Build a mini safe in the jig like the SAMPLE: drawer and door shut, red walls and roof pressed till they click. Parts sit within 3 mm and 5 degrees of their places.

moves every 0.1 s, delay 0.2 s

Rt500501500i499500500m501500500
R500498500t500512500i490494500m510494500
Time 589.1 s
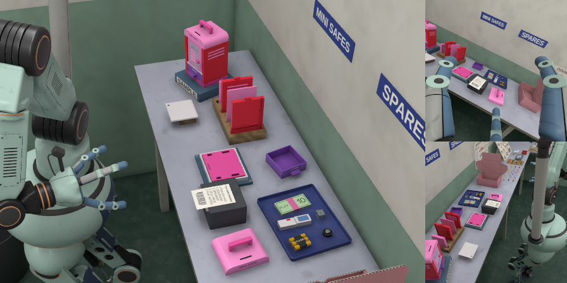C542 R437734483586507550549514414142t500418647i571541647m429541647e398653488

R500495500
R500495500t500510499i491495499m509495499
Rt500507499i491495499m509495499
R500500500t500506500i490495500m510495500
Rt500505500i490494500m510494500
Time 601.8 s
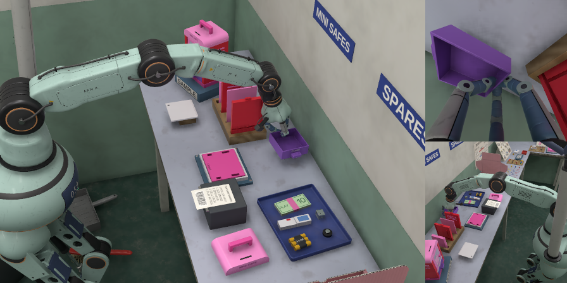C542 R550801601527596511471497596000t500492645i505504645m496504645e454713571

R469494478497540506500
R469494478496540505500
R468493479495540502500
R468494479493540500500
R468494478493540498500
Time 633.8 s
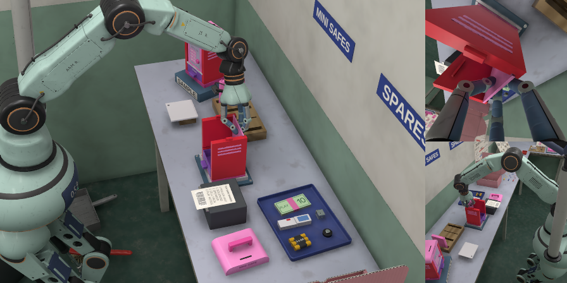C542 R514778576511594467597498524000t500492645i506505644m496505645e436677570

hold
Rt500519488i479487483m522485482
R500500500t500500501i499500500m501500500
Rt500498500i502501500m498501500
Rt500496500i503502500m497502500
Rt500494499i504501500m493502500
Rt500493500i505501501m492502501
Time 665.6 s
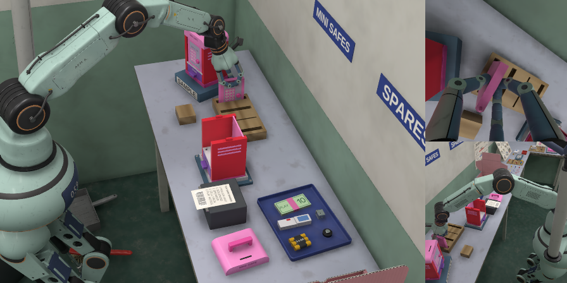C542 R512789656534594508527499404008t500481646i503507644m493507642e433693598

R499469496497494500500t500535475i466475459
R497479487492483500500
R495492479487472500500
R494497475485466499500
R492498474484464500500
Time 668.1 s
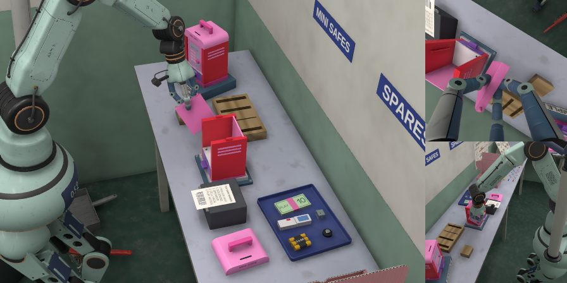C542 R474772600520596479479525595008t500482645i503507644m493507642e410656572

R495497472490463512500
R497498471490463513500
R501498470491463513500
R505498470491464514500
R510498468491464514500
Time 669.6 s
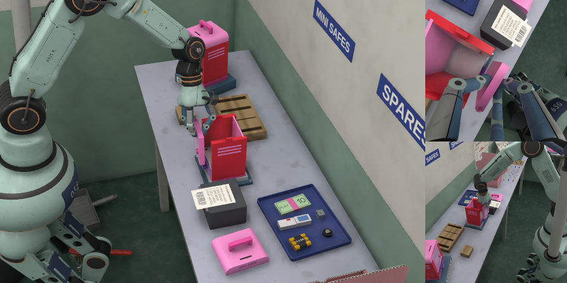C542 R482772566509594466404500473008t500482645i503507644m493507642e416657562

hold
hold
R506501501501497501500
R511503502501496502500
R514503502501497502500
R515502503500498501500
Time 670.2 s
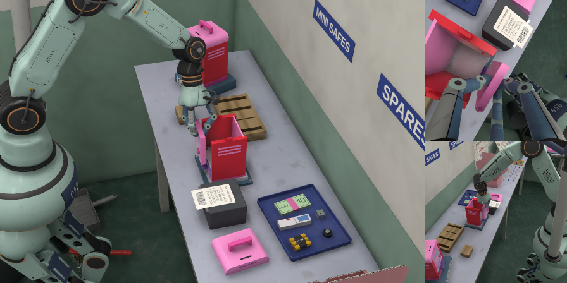C542 R483772566510594467404500471008t500482645i502507644m493507642e416657562

R514501503
R510501503
R506502501
R502504500
R500505500
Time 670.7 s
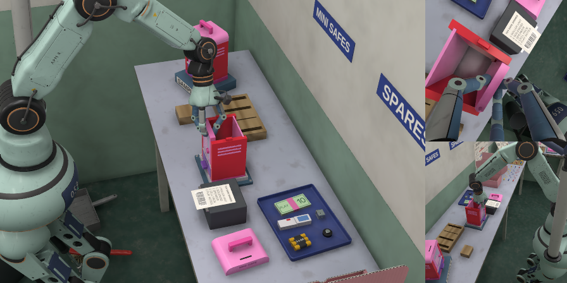C542 R491773567509594467405498468008t500482645i502507644m493507642e421661563

R500505500
hold
hold
hold
R500501500t500519490i480485483m518488486
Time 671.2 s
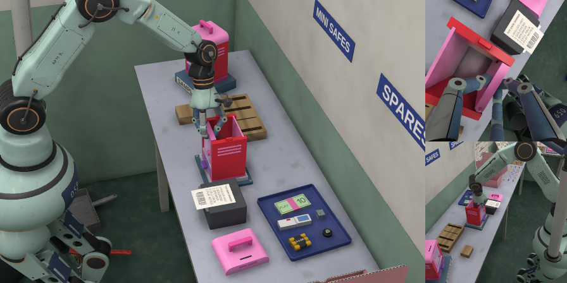C542 R491775567509594467405498468008t500482645i502507644m493507642e422662564

R500502500t500501500i499500500m501500500
Rt500498500i502501500m498501500
Rt500496500i503502500m497502500
Rt500493500i512505500m493503501
R499500500t500492500i514505501m491503503
Rt500496500i514503501m491503503
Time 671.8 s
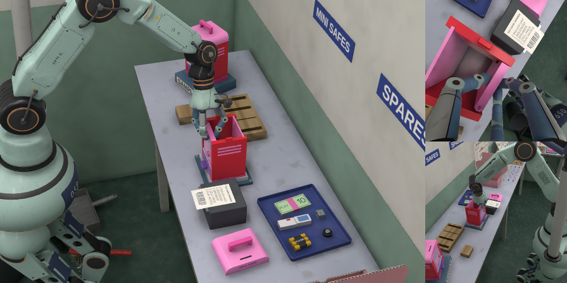C542 R491776567509594467405498468015t500478646i505509645m490509642e423662564

Rt500502501i509501502m493502503
hold
Rm497501501
R500498500t500498500i503501500m496502500
R500490500i503501500
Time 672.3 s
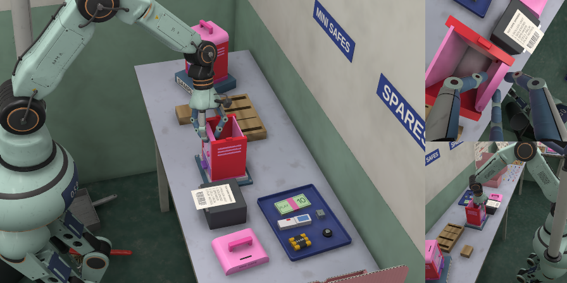C542 R491776567509594467405498468033t500474647i521513646m480512646e422662564

R500482499
R501476491502503500500
R502475481504508500500
R504484464506515500500
R506496451508521500500
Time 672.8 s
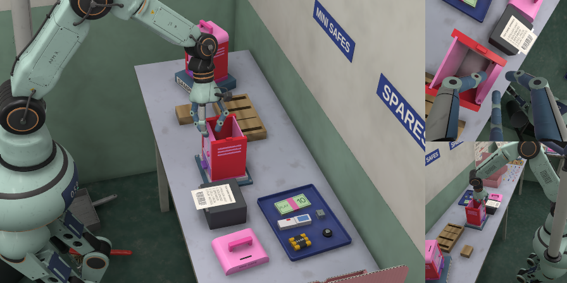C542 R491768565508595469404499472040t500472647i524514647m476514646e419659562

R508504446510525499500
R510508446511527497500
R511512446511529496500
R513514447511530496500
R514518449510531495500
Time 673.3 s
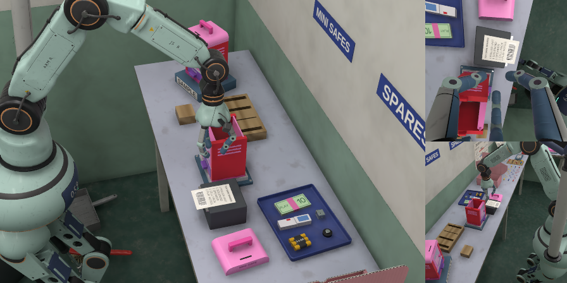C542 R495768539500599485401503515040t500472647i524514647m476514646e421659549

R516520450510531494500
R515520450510531494500
R514520451509530493500
R514519449508530492500
R513519450507528492500
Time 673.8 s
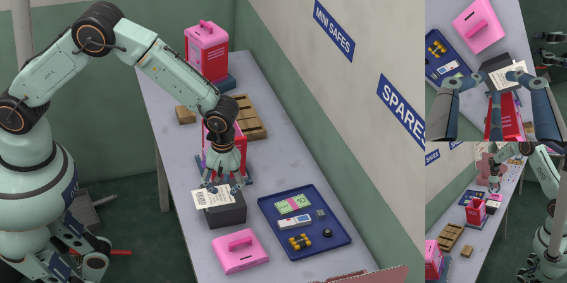C542 R502777514505600502423502563040t500472647i524514647m476514646e429667533

R511523459505523494500
R510526470503517495500
R508524486502509497500
R505519497
R502511501
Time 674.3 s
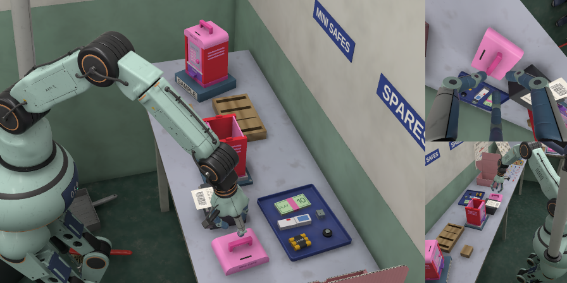C542 R509789491519598509460500592040t500472647i524514647m476514646e434678518

R500504501
hold
hold
hold
R501506501t500506500i496497500m504498500
R502512502
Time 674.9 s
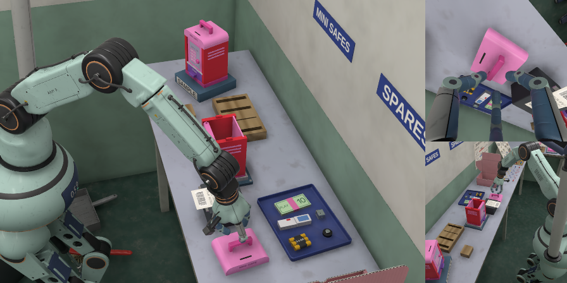C542 R511794490520597509462499592040t500472647i524514647m476514646e436682517

R503516502499500500500t500506500i495497500m504498500
R503517502t500506500i495498500m504497500
R503515502t500505500i495498500m504497500
R503512501t500506500i495498500m504497500
R501507501t500500499i495497500m504498500
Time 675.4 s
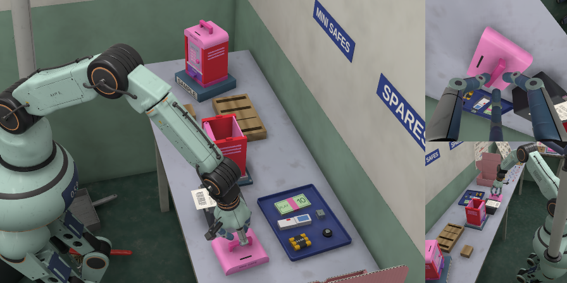C542 R512801491520598508462500592026t500481647i518511647m481511646e438685516

Rt500499499i500499499m501499500
R500501500t500516492i483489489m516490490
Rt500530482i469481474m531481475
Rt500538473i462476462m538477462
Rt500537472i471476469m528477470
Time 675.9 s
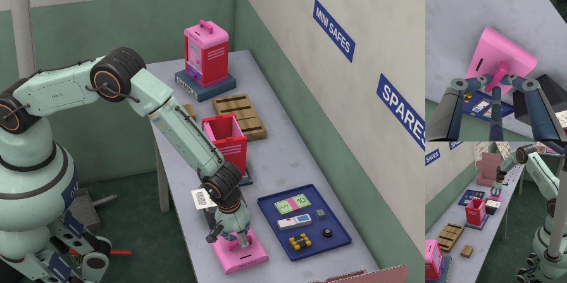C542 R512804491520598508462500592012t500484646i509509644m490509644e440687516

Ri473476470m529478468
Rt500535474i470477466
hold
hold
R500491500
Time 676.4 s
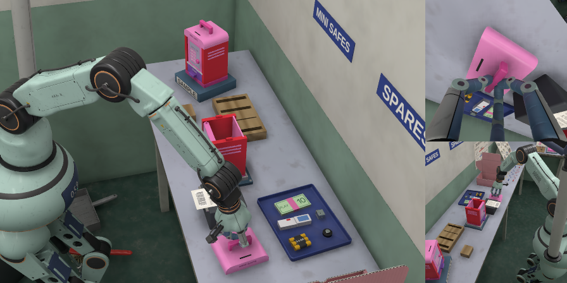C542 R512804491520598508462500592007t500485645i505509642m495509641e440688516

R500480501
R500469503500502500500
R499463507501504501500
R498458516502510504500
R497454525503517506500
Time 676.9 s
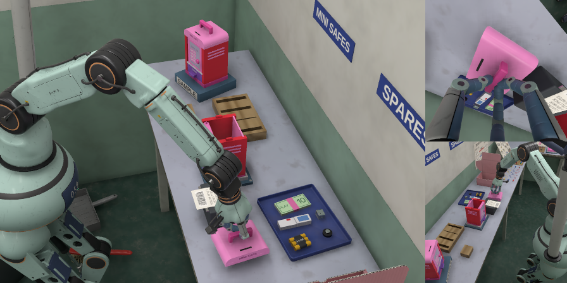C542 R513794492521598508464500593007t500485645i505509642m495509641e437683518

R496456532503521508500
R496458537503522508500
R497462541501523507500
R497465545500525507500
R497470547499527507500
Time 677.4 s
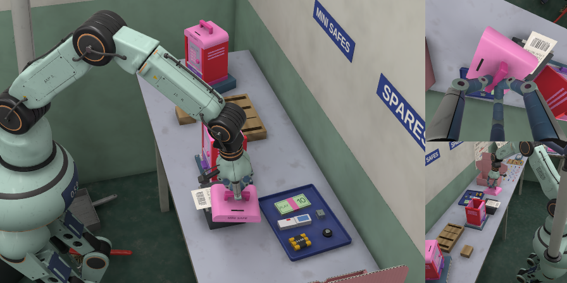C542 R510771508512599507498494600007t500485645i505509642m495509641e430670528

R497474549498528506500
R497478552497528504500
R497481554496529503500
R496484555495530501500
R495487554494530499500
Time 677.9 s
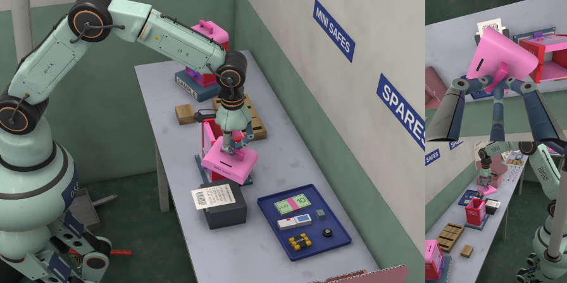C542 R508756534504600498548500588007t500485645i505509642m495509641e425663541

R494488555494531497500
R494489555493532496500
R493492550494530494500
R493497542495526494500
R496505526497516496500
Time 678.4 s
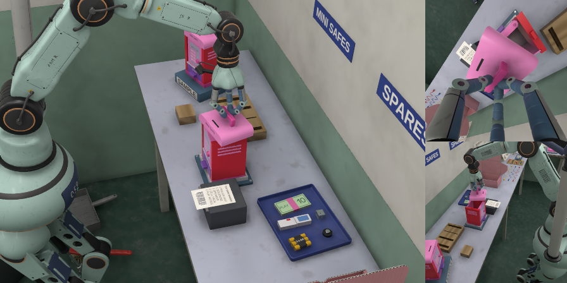C542 R505749564504598483588504547007t500485645i505509642m495509641e422660556

R499513511499507498500
R500510503
R499504500
hold
hold
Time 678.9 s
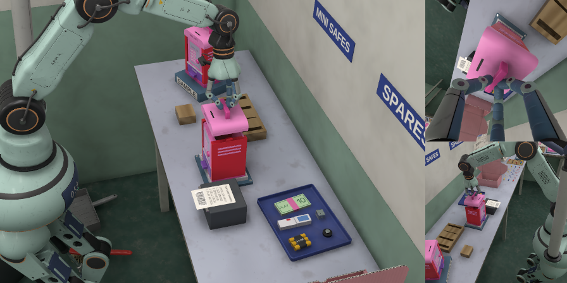C542 R503752573506597478596500528007t500485645i505509642m495509641e422662562

hold
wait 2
R500504500499501499500
R500509500
R500510500498501499500
R500509499
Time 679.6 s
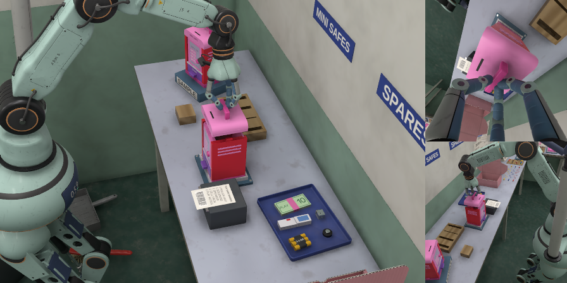C542 R503753573506597478596500527007t500485645i505509642m495509641e422662562

R499508499499501499500
R499507499
R500507500
R500508501
R500508500
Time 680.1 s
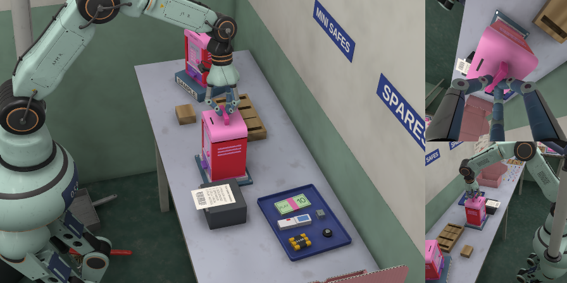C542 R503758573507597475597499526007t500485645i505509642m495509641e423663563

R500509500i470477467
R500512500m529477469
R500513500
R500513500t500534475
hold
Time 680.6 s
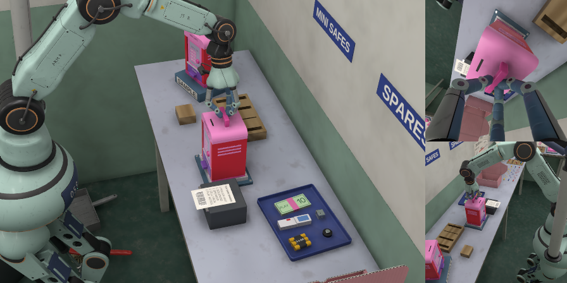C542 R503760573508597475597498526007t500486645i505509642m495509641e424663563

hold
R501508500t500519490i483486486m517487487
R501504500t500499500i499500500m501500500
R500502500t500498500i501501500m499501500
R500500500t500496500i503502500m497502500
R500499500t500490500i511505501m490504501
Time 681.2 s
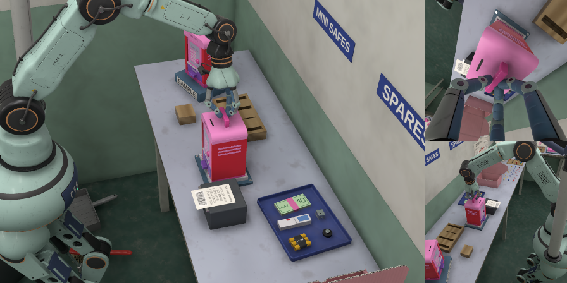C542 R503760573508597475597499526010t500484645i506510642m494510642e424663563

R500497500t500483501i517506503m484506504
R499492502t500487501i517505503m483505504
R497484503i512503503m488503503
R491475504i507501502m493501502
R484470503i504500501m496500501
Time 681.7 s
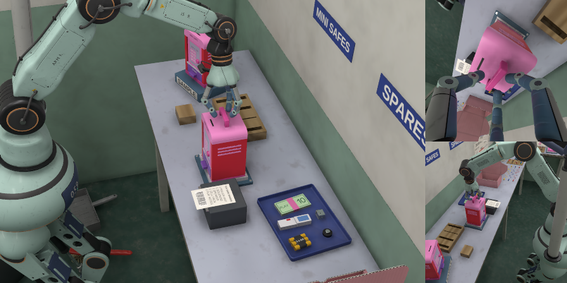C542 R503757573507597475597499526043t500467646i523516645m477516645e423663563

R479469501
R478471500
R483477500
R488485500
R494493500
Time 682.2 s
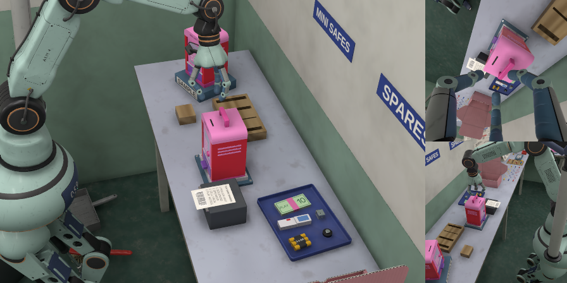C542 R493741574508597476597498526049t500467646i528516647m472516647e412655561

hold
hold
hold
hold
hold
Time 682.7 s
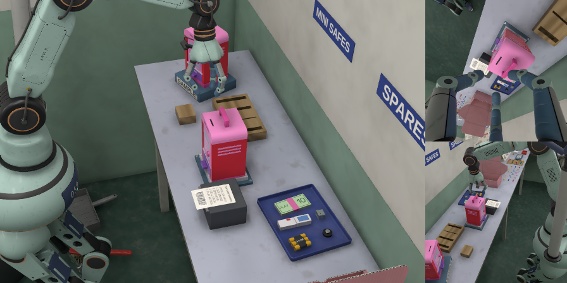C542 R491739574508597475597499526049t500467646i528516647m472516647e409653560

hold
hold
hold
hold
hold
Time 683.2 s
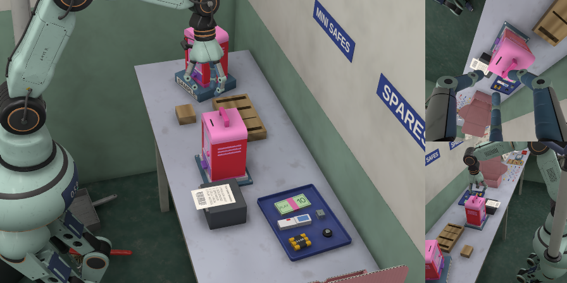C542 R491739574508597475597499526049t500467646i528516647m472516647e409653560

hold
hold
hold
hold
hold
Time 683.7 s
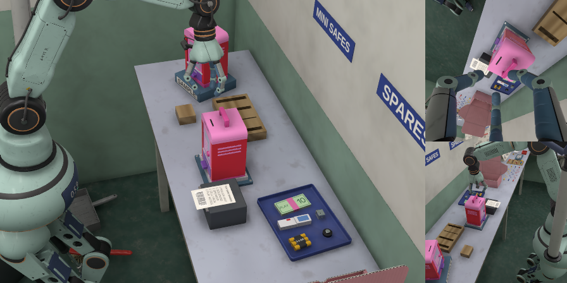C542 R491739574508597475597499526049t500467646i528516647m472516647e409653560

done
